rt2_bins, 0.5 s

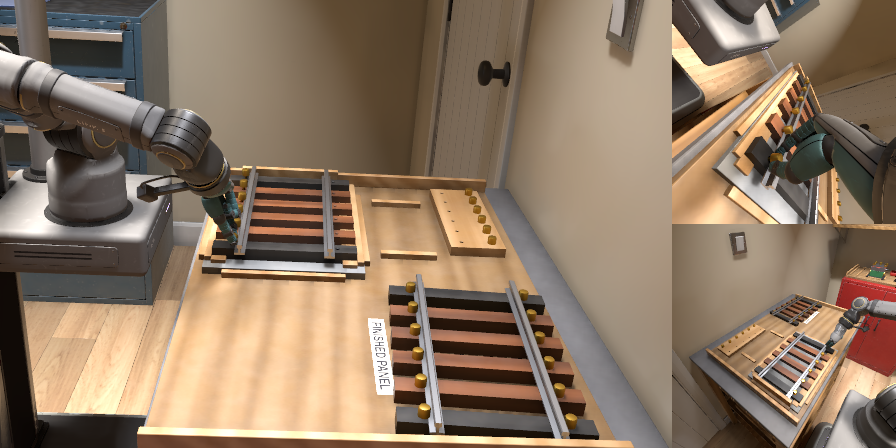R 327 -201 65, 31 -3 -95, 10 100 0, 3, tips 11 28 104, 13 50 106, 6 38 52. Base. Camera 421 -1274 578, 5 91 -41, 100 -3 6

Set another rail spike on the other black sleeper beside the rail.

0 130 129 141 128 128 126 213 128 121 128 127 137 128 128 127 131 128 128 128
